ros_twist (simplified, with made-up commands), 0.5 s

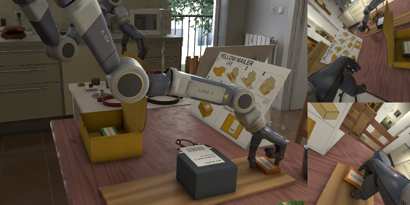R 633 -347 777, 0 0 -100, 95 -32 0, 43, tips 15 7 124, 15 87 125, 6 43 74, -10 40 66, -22 39 59. L 522 259 1005, -2 3 -100, -50 86 4, 47, tips 15 -16 124, 21 -78 125, 4 -78 125, -13 -78 122, -28 -80 110. Base. Camera -99 -899 1219, 51 81 -30, 85 -53 1

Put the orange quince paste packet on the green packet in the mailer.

right_twist: {linear: {x: 0.000, y: 0.000, z: 0.000}, angular: {x: 0.00, y: 0.00, z: 0.00}}
right_gripper: {position: 0.036}
right_thumb: {thumb_x: 0.000, thumb_y: 0.010, thumb_z: 0.000}
right_index: {index_x: 0.000, index_y: -0.013, index_z: 0.000}
right_middle: {middle_x: 0.000, middle_y: 0.000, middle_z: 0.000}
right_ring: {ring_x: 0.000, ring_y: 0.000, ring_z: 0.000}
right_little: {little_x: 0.000, little_y: 0.000, little_z: 0.000}
left_twist: {linear: {x: 0.000, y: 0.000, z: 0.000}, angular: {x: 0.00, y: 0.00, z: 0.00}}
left_gripper: {position: 0.047}
left_thumb: {thumb_x: 0.000, thumb_y: 0.000, thumb_z: 0.000}
left_index: {index_x: 0.000, index_y: 0.000, index_z: 0.000}
left_middle: {middle_x: 0.000, middle_y: 0.000, middle_z: 0.000}
left_ring: {ring_x: 0.000, ring_y: 0.000, ring_z: 0.000}
left_little: {little_x: 0.000, little_y: 0.000, little_z: 0.000}
cmd_vel: {linear: {x: 0.000, y: 0.000}, angular: {z: 0.000}}
